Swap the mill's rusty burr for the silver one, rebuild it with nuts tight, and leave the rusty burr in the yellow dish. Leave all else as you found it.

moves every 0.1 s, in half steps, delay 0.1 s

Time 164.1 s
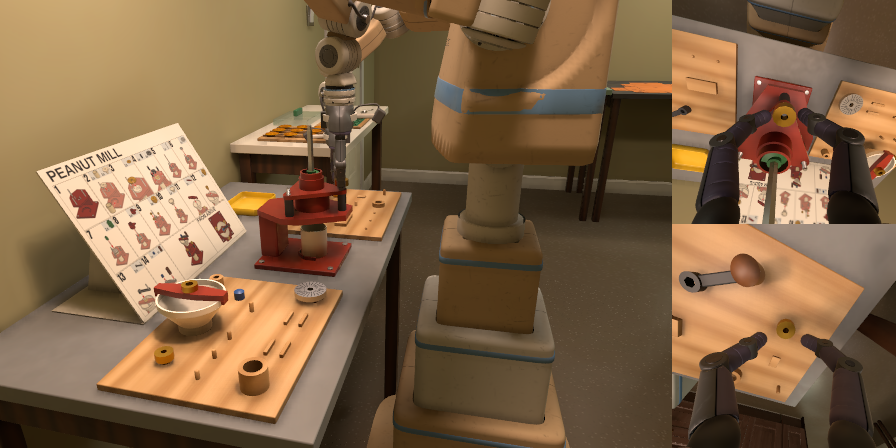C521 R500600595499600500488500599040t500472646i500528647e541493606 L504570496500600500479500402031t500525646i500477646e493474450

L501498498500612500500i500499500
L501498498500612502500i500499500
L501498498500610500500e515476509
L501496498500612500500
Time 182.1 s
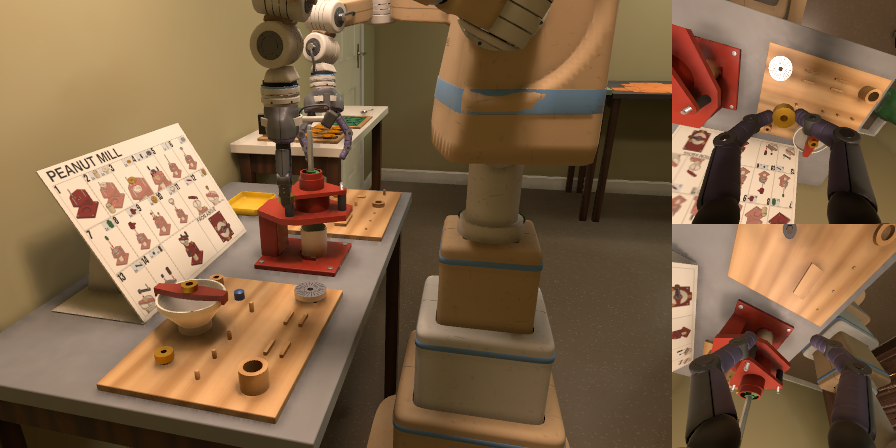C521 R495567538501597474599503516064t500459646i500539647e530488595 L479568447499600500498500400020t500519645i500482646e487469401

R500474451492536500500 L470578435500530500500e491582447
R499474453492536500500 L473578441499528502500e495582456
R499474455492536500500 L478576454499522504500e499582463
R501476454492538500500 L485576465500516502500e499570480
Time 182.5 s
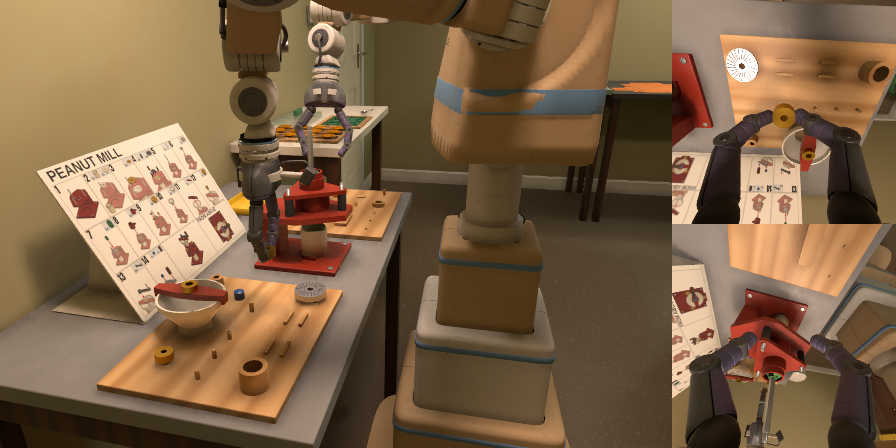C521 R495563528493595470599503489064t500459646i500539647e528488593 L472585434500600500478500403020t500519645i500482646e486486391

R501476452492536502500 L493572481500508502500
R499476455492536502500 L497568495500504502500
R499474455492536502500 L500556500e498554511
R499474453492536502500 L502542501e500544508
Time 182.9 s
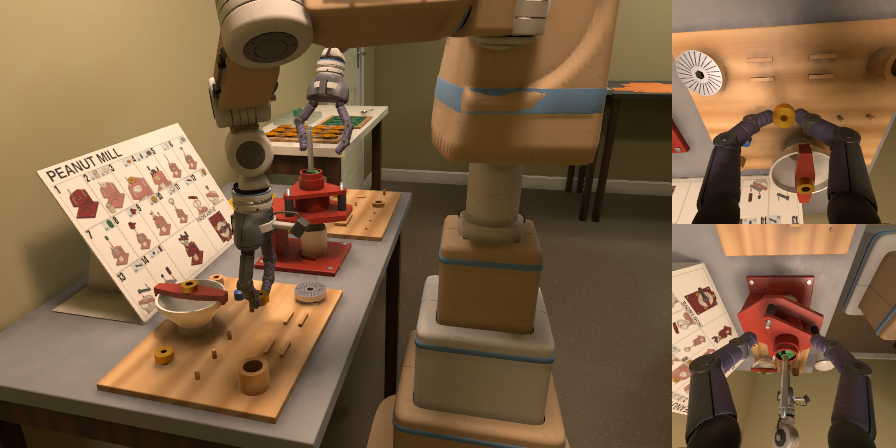C521 R494558518484593468593503462064t500459646i500539647e525487588 L470602430500600500472500404020t500519645i500482646e486498391

R499476453492536502500e483484463 L504526501e501526504
R501480454492536500500 L502518501
R502492456494534499500 L502512501
R501508463494530501500e483496457 L502508501
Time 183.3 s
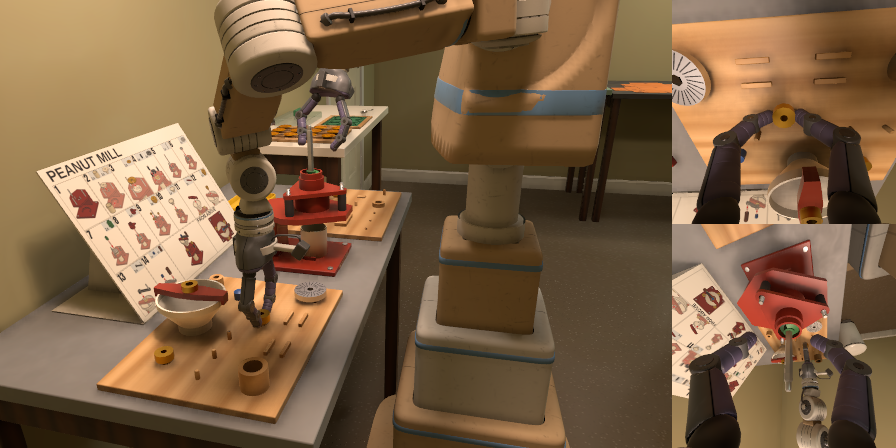C521 R493553507475591468579501439064t500459646i500539647e521484579 L471608430499600500472500404020t500519645i500482646e486502392

R501520479496518501500e492494475 L502502501
R502524491498508500500
R502514500
hold
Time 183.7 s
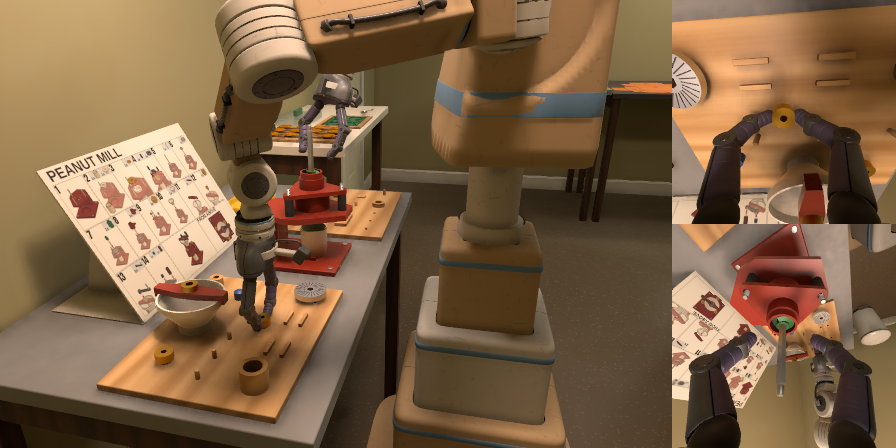C521 R492558503471591470572500430064t500459646i500539647e520484575 L471609430499600501472500404020t500519645i500482646e486503392

hold
hold
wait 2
R503498505
hold
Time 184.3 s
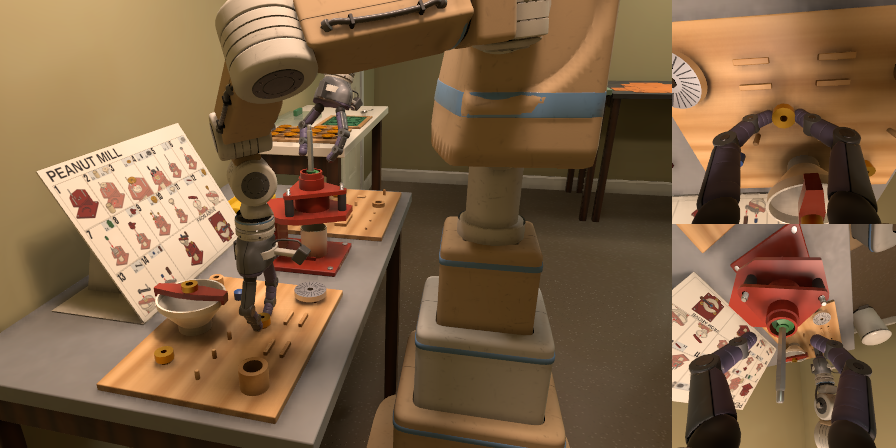C521 R492558503471591470572500430064t500459646i500539647e520485576 L471609430499600501472500404020t500519645i500482646e486503392

hold
hold
R500508498 Lt500491497i500513495
R497518495 Lt500497499i500505499
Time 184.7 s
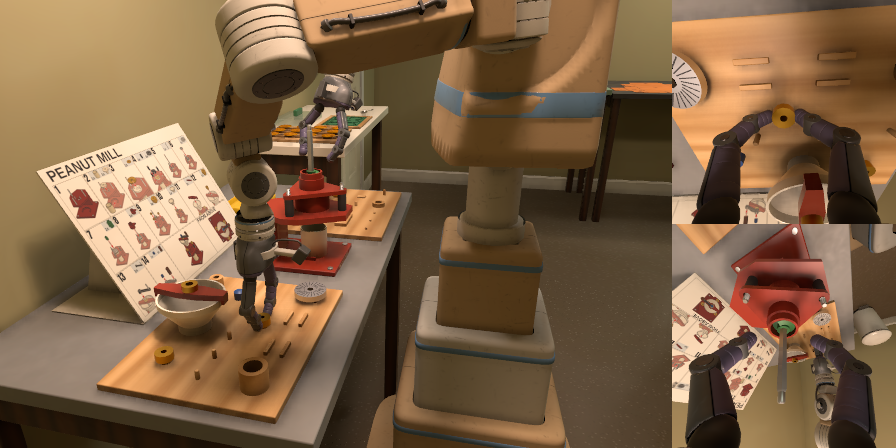C521 R492559503471591470572500430064t500459646i500539647e520485576 L471609430499600500472500404021t500519645i500481646e486503392

R492528492 Lt500501500i500499500
R489534490 Lt500503500i500497500
R492530492 Lt500505500i500495500
R496522493 Lt500508500i500493500
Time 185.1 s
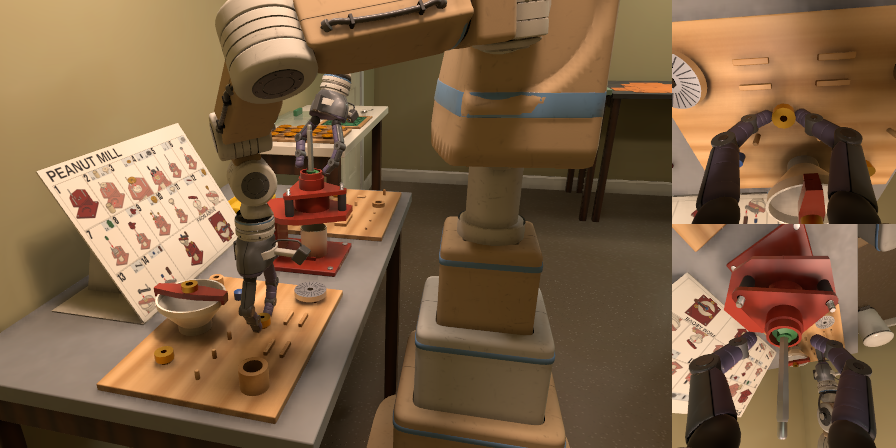C521 R490566501471591470572500430064t500459646i500539647e519490574 L471609430499600500472500404027t500522645i500478646e486503392

L502490501t500506501
R502502500 L502480501
L502468501
L502460501
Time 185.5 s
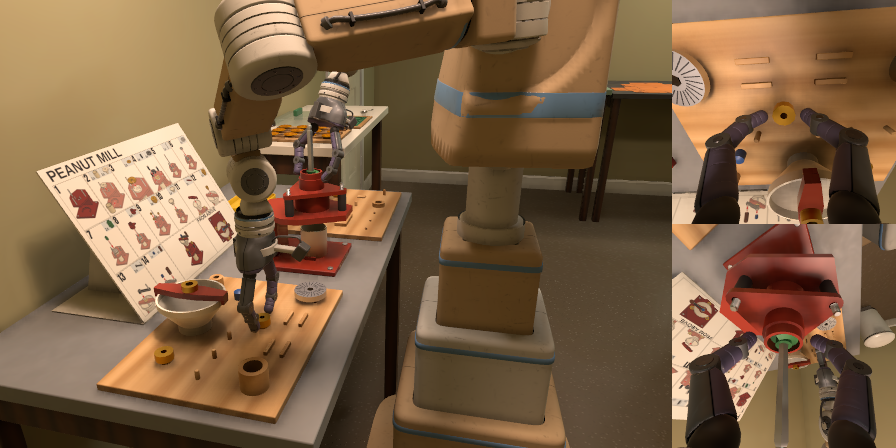C521 R489568501471591470572500430064t500459646i500539647e519492573 L471606430499600500472500404038t500528646i500473646e486501391

L502462501
L502474501
L502486501
hold
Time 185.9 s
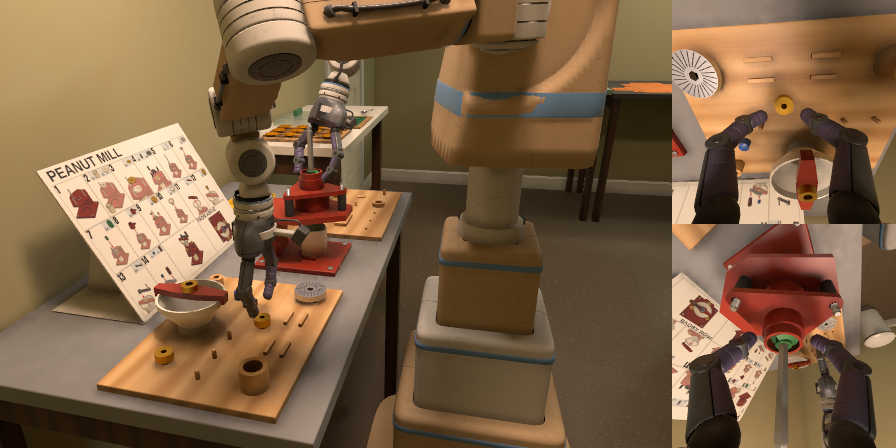C521 R489568501471591470572500430064t500459646i500539647e519492573 L471600430499600501472500404038t500528646i500473646e486498389

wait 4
L503498503
hold
L503496503
hold
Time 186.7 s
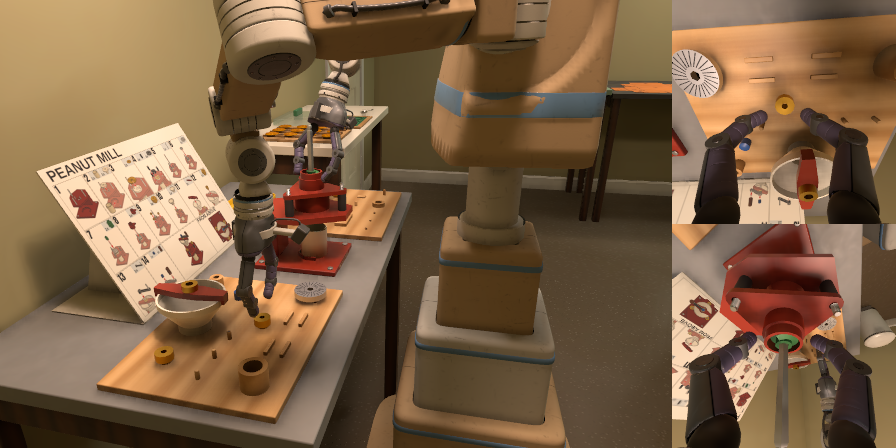C521 R489568501471591470572500430064t500459646i500539647e519492573 L471601431499600500472500404038t500528646i500473646e486498390

hold
Rt500505500i500495500
hold
Rt500505500i500495500
Rt500505500i500495500
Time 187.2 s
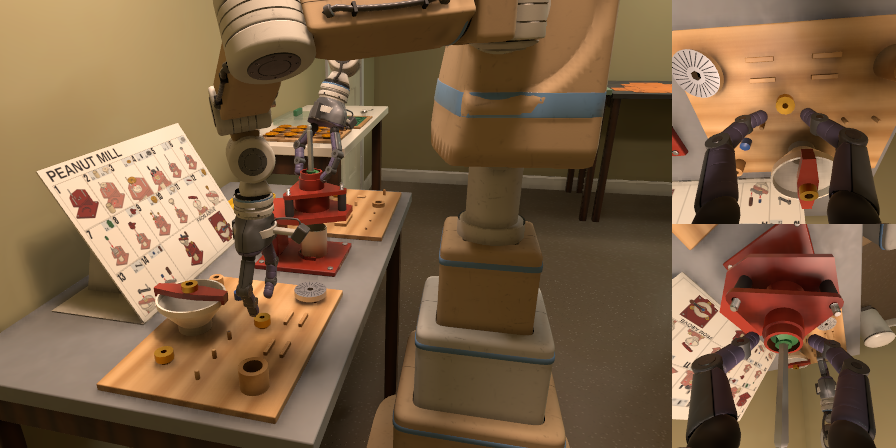C521 R489568501471591470572500430055t500464646i500535647e519492573 L471600431499600500472500404038t500528646i500473646e486498390

Rt500505500i500495500
Rt500505500i500495500
Rt500505500i500495500
Rt500505500i500495500
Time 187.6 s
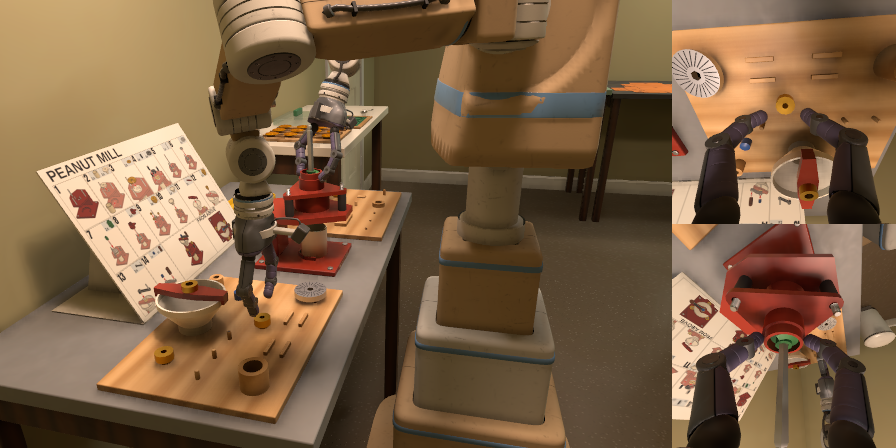C521 R489568501471591470572500430045t500469646i500530647e519492573 L471600431499600500472500404038t500528646i500473646e486498390

Rt500501500i500499500
Rt500506498i500491498
R502494501
R502486501t500507498i500491498
R502472501t500507499i500491498
R502460501t500507499i500490498
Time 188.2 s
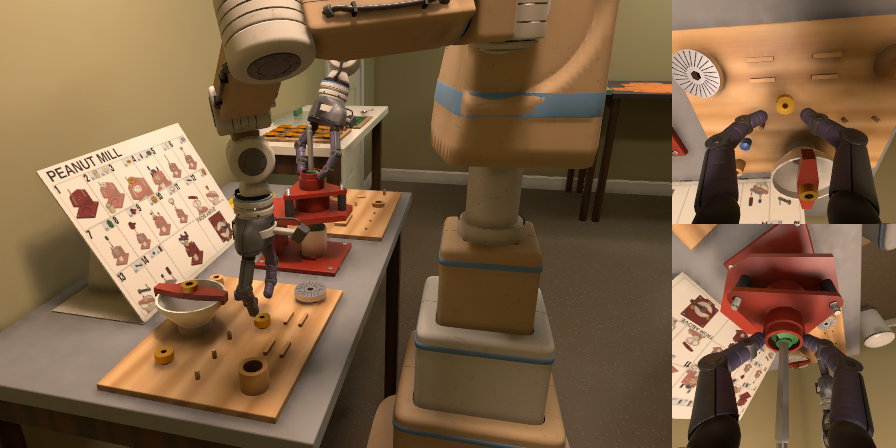C521 R489566501471591470572500430040t500471646i500528646e519490573 L471600431499600500472500404038t500528646i500473646e486498390

R504448501t500508498i500488497
R504436501t500509498i500486497
R502430501t500510497i500485496
R502428501t500511497i500484495
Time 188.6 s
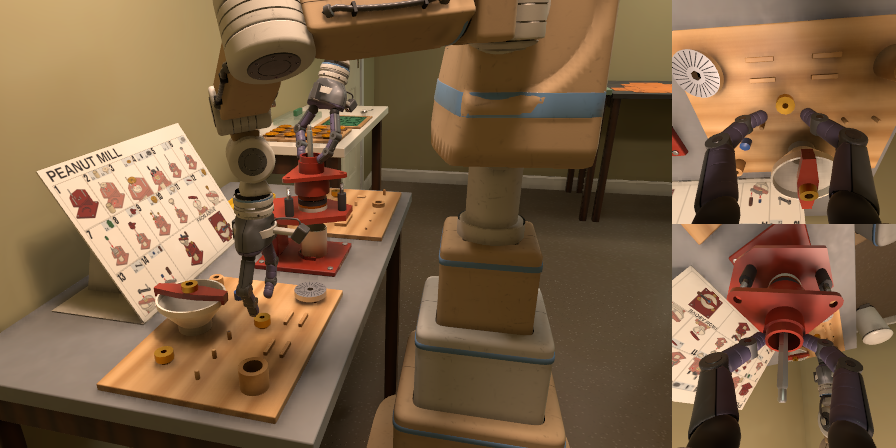C521 R490555501471591470572500430040t500472646i500528646e520482573 L471600431499600500472500404038t500528646i500473646e486498390

R502428501t500512497i500482495e510448498
R502428501e515438501
R502428501t500514496i500480494e518436500
R504430501t500515496i500479494e518448500
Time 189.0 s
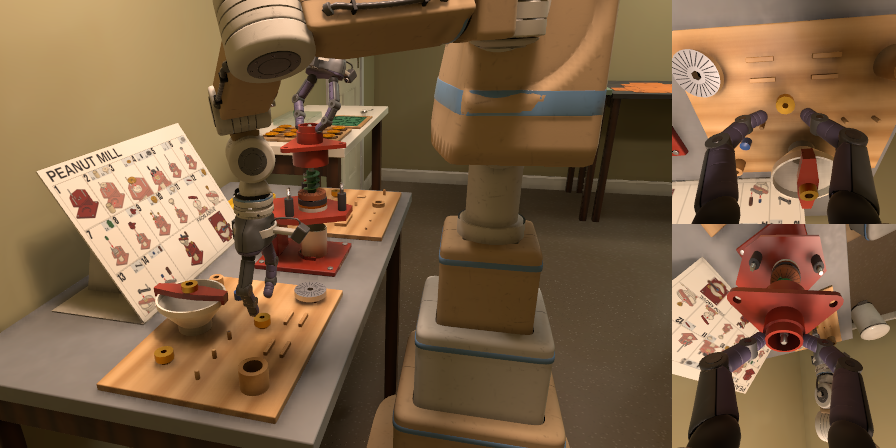C521 R489540501471591470572500430039t500472646i500527646e523469573 L471600431499600501472500404038t500528646i500473646e486497390

R502428501i500477493e520448499
R502428501t500516495i500476492e526442498
R502436501t500517494i500475491e524452496
R502452501t500518494i500474490
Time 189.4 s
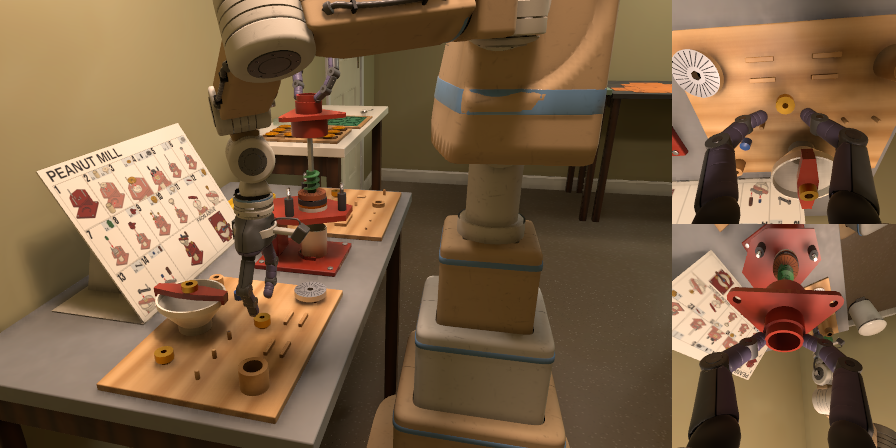C521 R489525501471591470572500430039t500472646i500527646e528458572 L471601431499600500472500404038t500528646i500473646e486497390

R502470501t500519494i500472490
hold
Rt500520493i500470488
Rt500521493i500469488
